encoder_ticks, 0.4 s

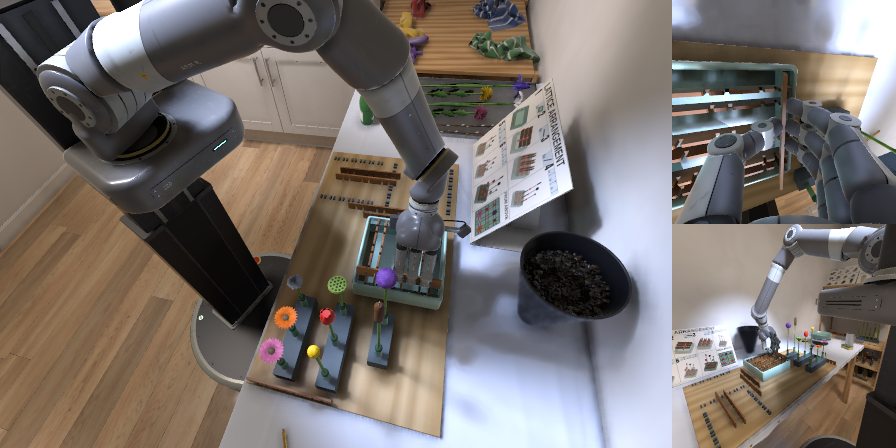R joints -20 64 18 97 130 -50 -14, 546 214 112, 14 -33 -93, 34 -87 36, 0, tips 0 -13 175, 30 10 178, 0 10 178, -30 11 178. Torso joints 927. Base. Camera 682 -148 835, -42 42 -80, 79 60 -10
1822,2775,2256,3147,3529,1476,1886,0,0,-13,175,30,10,178,0,10,178,-30,11,178,927,0,0,2048

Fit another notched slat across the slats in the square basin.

1820,2781,2254,3142,3525,1479,1887,0,0,-4,171,30,5,176,0,5,176,-30,7,176,927,0,0,2048
